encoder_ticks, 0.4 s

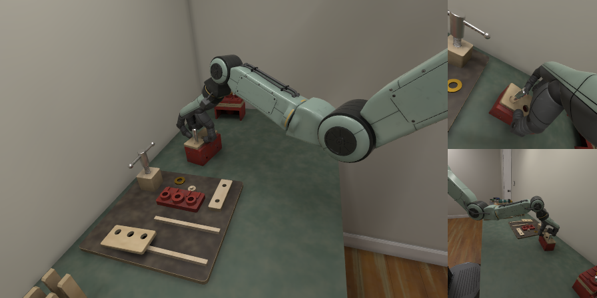R joints 28 36 72 9 -73 -14, 740 -292 889, -1 0 -100, 97 -23 -1, 31, tips 22 22 132, 22 90 133, 8 54 76, -13 52 68. Torso joints 639. Base. Camera 398 342 1302, 31 -78 -54, -94 -32 -9
2363,2463,2865,2146,1217,1885,31,22,22,132,22,90,133,8,54,76,-13,52,68,639,0,0,2048

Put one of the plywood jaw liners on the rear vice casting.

2363,2462,2867,2146,1216,1885,30,22,21,133,22,90,134,8,54,76,-13,52,68,639,0,0,2048
